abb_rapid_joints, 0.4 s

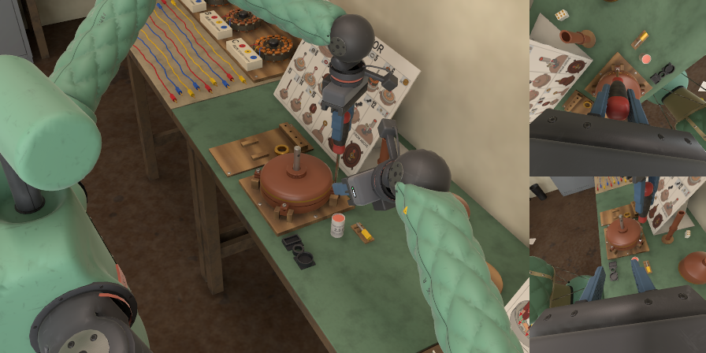R joints 108 61 -89 128 -53 51 -27, 576 -97 244, 2 77 -64, 100 -2 0, 46. L joints 125 37 -109 111 116 -84 7, 676 87 211, 0 0 -100, -87 -49 0, 29. Torso joints 444. Camera 59 -757 963, 35 68 -65, 89 -46 -1
T_ROB_R: MoveAbsJ [107.9,61.3,-88.8,128.2,-52.8,51.3,-26.6], vmax, fine, tool0;
T_ROB_R: g_MoveTo 46.4;
T_ROB_L: MoveAbsJ [124.5,36.8,-108.6,110.9,116.2,-83.8,7.5], vmax, fine, tool0;
T_ROB_L: g_MoveTo 28.8;
Set_torso [443.8];

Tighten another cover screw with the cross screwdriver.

T_ROB_R: MoveAbsJ [107.9,61.3,-88.8,128.2,-52.7,51.3,-26.6], vmax, fine, tool0;
T_ROB_L: MoveAbsJ [118.8,38.1,-102.1,111.3,112.6,-87.6,-44.5], vmax, fine, tool0;
T_ROB_L: g_MoveTo 0.0;
